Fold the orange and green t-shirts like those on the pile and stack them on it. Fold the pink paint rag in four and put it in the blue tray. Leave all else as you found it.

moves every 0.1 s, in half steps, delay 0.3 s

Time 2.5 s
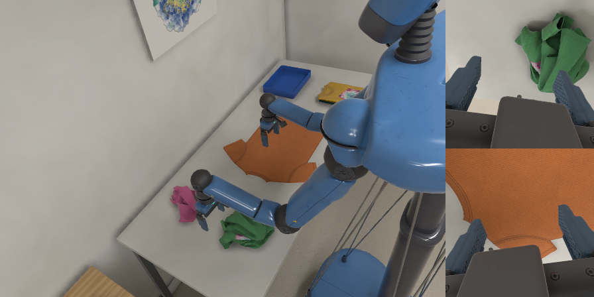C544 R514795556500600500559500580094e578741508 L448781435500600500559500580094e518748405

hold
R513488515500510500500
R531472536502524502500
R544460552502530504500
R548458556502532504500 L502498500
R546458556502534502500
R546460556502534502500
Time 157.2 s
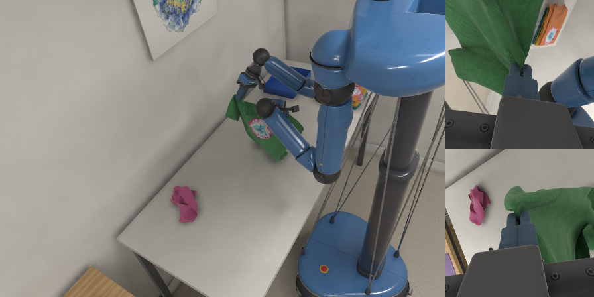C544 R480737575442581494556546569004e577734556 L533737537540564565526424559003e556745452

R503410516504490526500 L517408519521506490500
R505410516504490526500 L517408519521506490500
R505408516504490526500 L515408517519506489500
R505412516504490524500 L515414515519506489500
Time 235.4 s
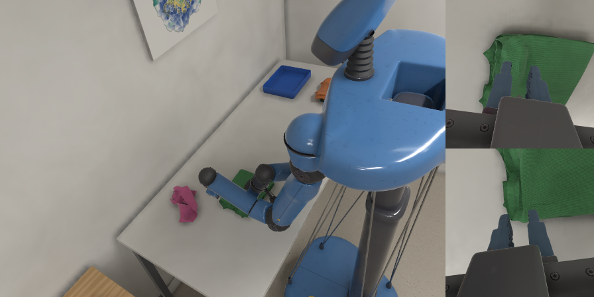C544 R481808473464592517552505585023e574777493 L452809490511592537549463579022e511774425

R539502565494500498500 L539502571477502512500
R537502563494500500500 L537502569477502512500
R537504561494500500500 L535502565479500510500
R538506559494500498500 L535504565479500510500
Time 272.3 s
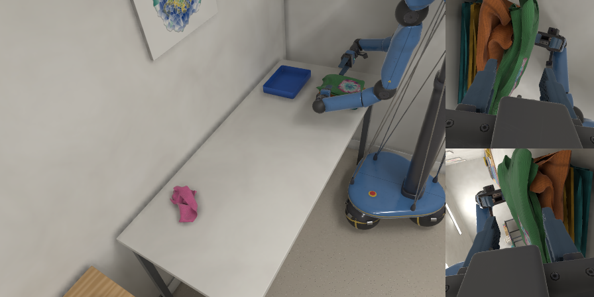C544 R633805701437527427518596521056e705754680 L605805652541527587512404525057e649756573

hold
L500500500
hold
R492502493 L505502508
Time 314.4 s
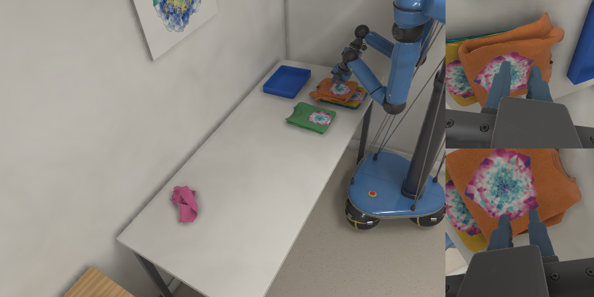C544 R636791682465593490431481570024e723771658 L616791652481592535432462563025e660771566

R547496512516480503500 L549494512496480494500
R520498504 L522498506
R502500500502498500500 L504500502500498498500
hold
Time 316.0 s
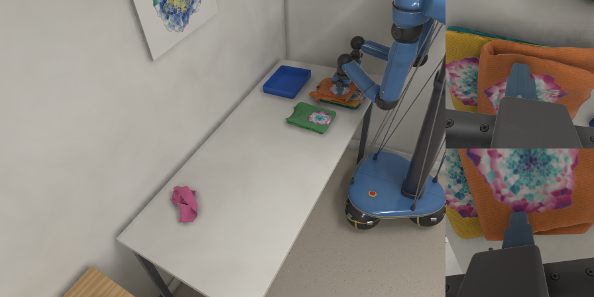C544 R639813681484598487416493553000e721771659 L621813653499599511416493553000e655771575

R500512500
L500506500
hold
hold
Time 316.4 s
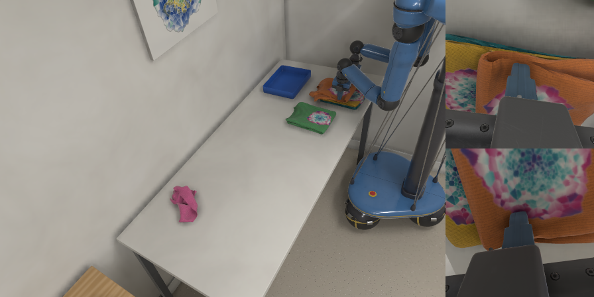C544 R640817681484598487416493553000e722771658 L621817652499599512416493553000e656771574

R500504500498500500500
hold
hold
hold
hold
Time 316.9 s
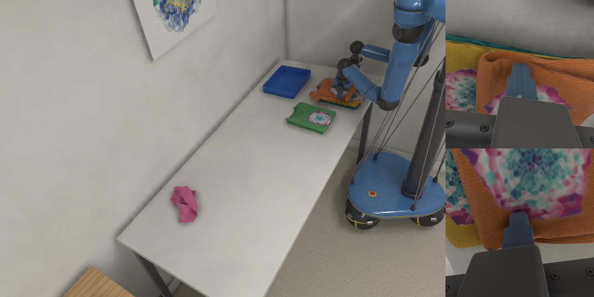C544 R640817681484598486416493553000e722771658 L621817652499599512416493553000e656771574

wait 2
R504504498 L504506498
R510504495 L510506495
R515504493 L515504493
R517504491 L517504491
R517504491 L517504491
R515504491 L515504491
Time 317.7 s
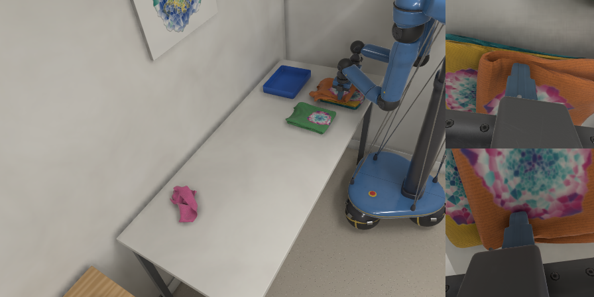C544 R641817680483598487416493553000e724770658 L622817652499599512416492553000e657771573

R515502491 L513504493
R513502493 L513504493
R508504495
L504504496
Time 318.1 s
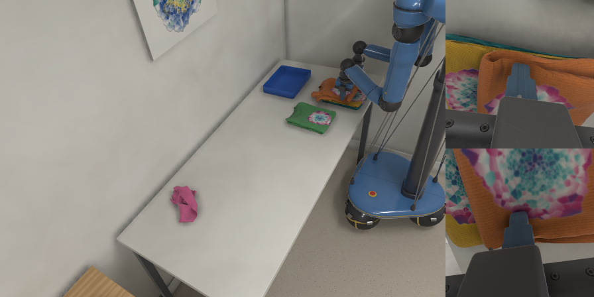C544 R643817679483598487416493553000e727770656 L625817650498599512416492553000e658771571

hold
hold
hold
hold
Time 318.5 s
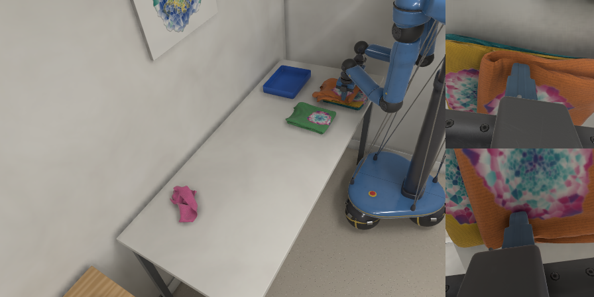C544 R645817678483598487416493553000e728770656 L626817650498599512416492553000e658771570

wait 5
R496504502 L496504502
R490504505 L490504505
R485504507 L485504507
R481504511 L483504509
R481504511 L481504511
R483504509 L481504511
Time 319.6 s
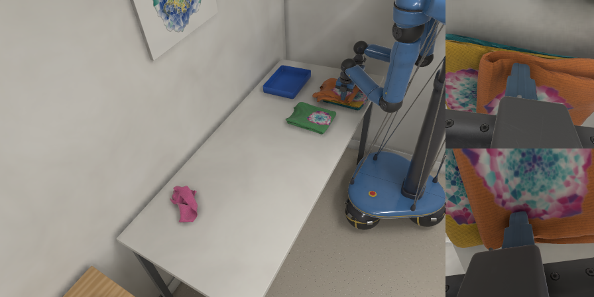C544 R644817679484598486416493553000e726770657 L625817650499599512416493553000e657771572

R489504507
L496504502
hold
hold
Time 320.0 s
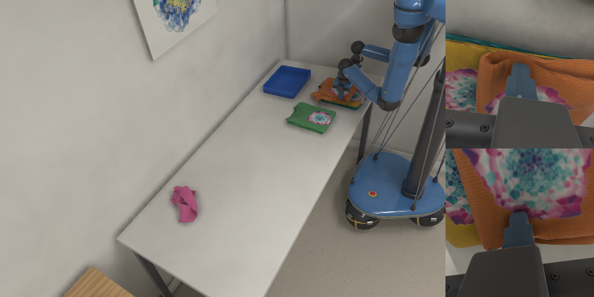C544 R640817680484598486416494553000e722771658 L622817652499599512416493553000e656771574

R498490502 L498490500
R498476500 L498476500
R502470498502500498500 L502470500498500500500
R506470496 L506472496
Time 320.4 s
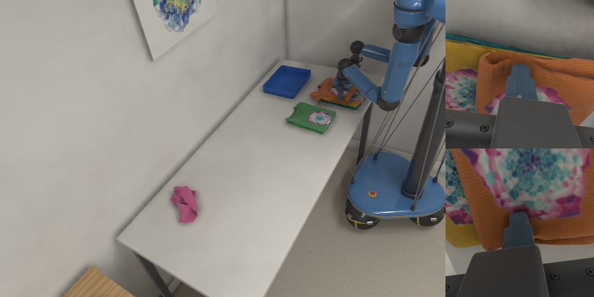C544 R640817681484598486416494553000e722771658 L622817652499599512416493553000e656771574

R506480496500500498500 L506482496498500498500
hold
L500498500
hold
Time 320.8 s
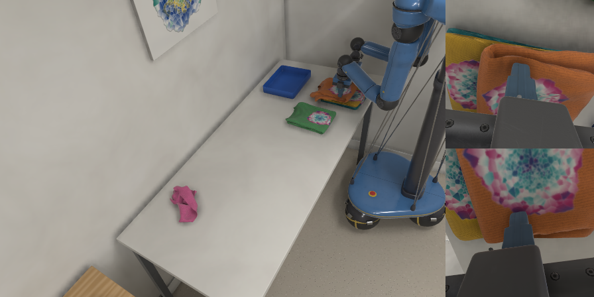C544 R641811680485598487416494553000e722771659 L622811652499599511416494553000e656771575

hold
hold
R515490491503500492531 L515490489494500498531
R529484482503500484500 L527482482488500495500
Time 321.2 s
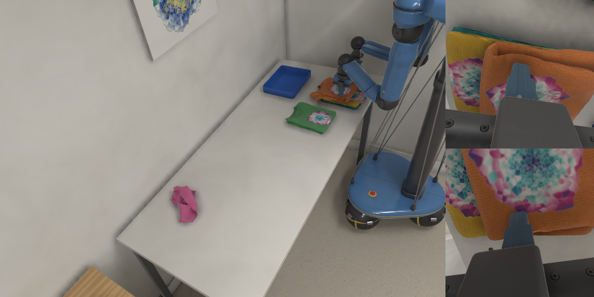C544 R641811680485598487416495553000e722771659 L622811652500599510416495553000e656771575

R521488488503500488500 L521488488492500495500
R506496496
L500500498
R500500500
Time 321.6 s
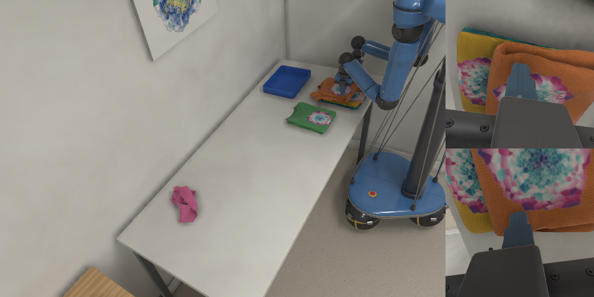C544 R644808678492599488415499553006e722771659 L626809649502600505415499553000e656771576

hold
hold
hold
hold
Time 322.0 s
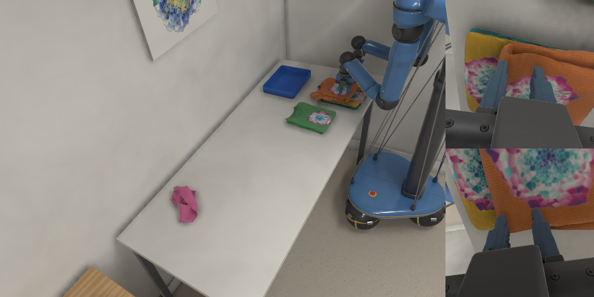C544 R645808678493599489415500553031e722771659 L626809649503600505415500553031e656771575

R504518496 L502518498
R508536495 L504536496
R510536497 L506536494
R506528498 L504528496
R502522498 L502522498
R500518500 L500518500
